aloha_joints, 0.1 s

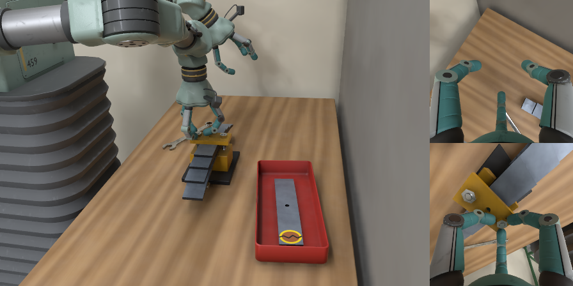R joints 97 -2 -111 91 -106 81 50, 435 88 930, 0 0 -100, -95 -30 0, 23, tips 0 -20 133, 17 10 132, -17 10 132. L joints 97 74 -99 127 -157 95 -1, 498 418 1040, 57 25 -78, 75 -55 37, 80, tips 0 48 147, 41 -24 147, -41 -24 147. Torso joints 410. Base. Camera 698 -824 1368, -21 87 -44, 98 21 -4
[1.685, 1.293, -1.731, 2.223, -2.744, 1.658, -0.009, 0.56, 0.000, 0.048, 0.147, 0.041, -0.024, 0.147, -0.041, -0.024, 0.147, 1.690, -0.041, -1.943, 1.582, -1.856, 1.416, 0.873, 0.16, 0.000, -0.020, 0.133, 0.017, 0.010, 0.132, -0.017, 0.010, 0.132, 0.410, 0.000, 0.000, 0.000]

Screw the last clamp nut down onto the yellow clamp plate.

[1.685, 1.292, -1.731, 2.223, -2.744, 1.658, -0.009, 0.56, 0.000, 0.048, 0.147, 0.041, -0.024, 0.147, -0.042, -0.024, 0.147, 1.711, -0.052, -1.972, 1.579, -1.817, 1.379, 0.417, 0.16, 0.000, -0.020, 0.133, 0.017, 0.010, 0.132, -0.017, 0.010, 0.132, 0.410, 0.000, 0.000, 0.000]
